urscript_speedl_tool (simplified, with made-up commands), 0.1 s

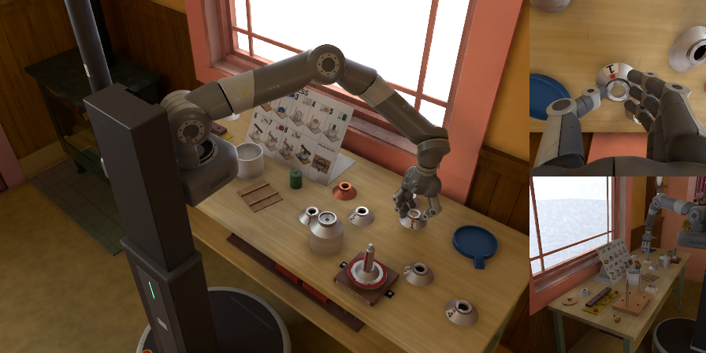R 428 1145 1158, -3 100 2, -73 -4 68, 37, tips 0 -30 176, 30 24 177, 0 30 179, -30 24 178. Base. Camera 1219, -3 64 76, 100 5 0

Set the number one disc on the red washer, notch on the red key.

speedl(in_tool([0.193, -0.004, -0.169, 0.01, -0.02, 0.38]), a=5)
rq_move(219)
set_thumb([0.000, 0.000, 0.000])
set_index([0.000, 0.000, 0.000])
set_middle([0.000, 0.000, 0.000])
set_ring([0.000, 0.000, 0.000])
set_base([0.000, 0.000, 0.00])
